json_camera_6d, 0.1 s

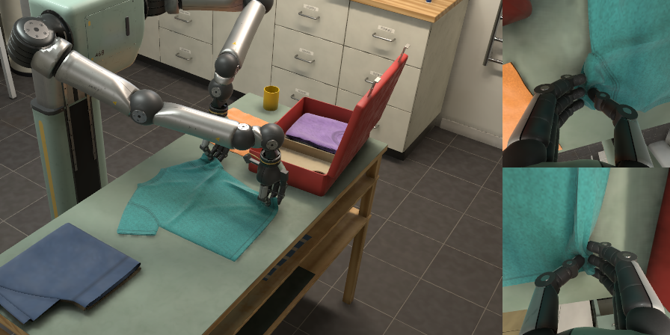R 57 94 1882, 1 76 65, 56 -54 63, 4, tips 0 -12 145, 23 9 147, 0 10 147, -23 9 147. L -123 -41 2053, -12 87 47, -76 22 -61, 3, tips 0 11 145, 23 -9 146, 0 -10 146, -23 -9 146. Base. Camera 1190, 5 -82 -58
{"right": {"position": [0.057, 0.094, 1.882], "rotation": [-0.827, -0.355, 0.436, 0.562, -0.539, 0.627], "gripper": 0.004, "thumb": [0.000, -0.012, 0.145], "index": [0.023, 0.009, 0.147], "middle": [0.000, 0.010, 0.147], "ring": [-0.023, 0.009, 0.147]}, "left": {"position": [-0.123, -0.041, 2.053], "rotation": [0.636, 0.436, -0.637, -0.762, 0.223, -0.608], "gripper": 0.003, "thumb": [0.000, 0.011, 0.145], "index": [0.023, -0.009, 0.146], "middle": [0.000, -0.010, 0.146], "ring": [-0.023, -0.009, 0.146]}, "base": [0.000, 0.000, 0.000]}

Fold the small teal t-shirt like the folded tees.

{"right": {"position": [0.056, 0.095, 1.883], "rotation": [-0.827, -0.355, 0.436, 0.562, -0.543, 0.624], "gripper": 0.008, "thumb": [0.000, -0.014, 0.145], "index": [0.023, 0.012, 0.147], "middle": [0.000, 0.012, 0.147], "ring": [-0.023, 0.012, 0.147]}, "left": {"position": [-0.123, -0.039, 2.054], "rotation": [0.636, 0.440, -0.634, -0.763, 0.235, -0.602], "gripper": 0.007, "thumb": [0.000, 0.013, 0.145], "index": [0.023, -0.012, 0.146], "middle": [0.000, -0.012, 0.146], "ring": [-0.023, -0.012, 0.146]}, "base": [0.000, 0.000, 0.000]}
